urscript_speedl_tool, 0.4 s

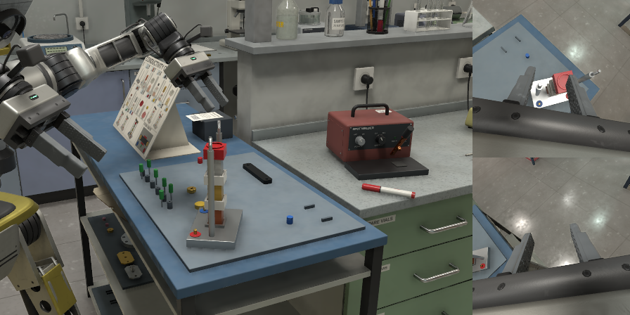R -207 263 711, 77 62 -14, -18 0 -98, 55. L -45 303 1177, 60 72 -35, -51 0 -86, 47. Base. Camera 607, 0 34 94, 100 0 0

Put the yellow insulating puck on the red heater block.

speedl(in_tool([0.000, 0.000, 0.000, 0.00, 0.00, 0.00]), a=5) # right
rq_move(128) # right
speedl(in_tool([-0.178, -0.036, 0.093, -0.02, -0.63, 0.03]), a=5) # left
rq_move(145) # left
set_base([0.000, 0.000, 0.000])
